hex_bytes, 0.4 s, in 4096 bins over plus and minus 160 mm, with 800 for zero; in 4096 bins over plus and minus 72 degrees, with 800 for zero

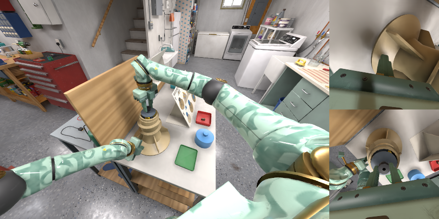R -86 365 437, 0 100 0, 65 0 76, 29. L -138 604 348, 29 81 51, 40 -59 70, 0. Base. Head -26 41. Camera 1455, 0 65 76, 100 0 0

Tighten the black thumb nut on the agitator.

80180180080B7F97F99F3800800800800800800FE6800800800800800
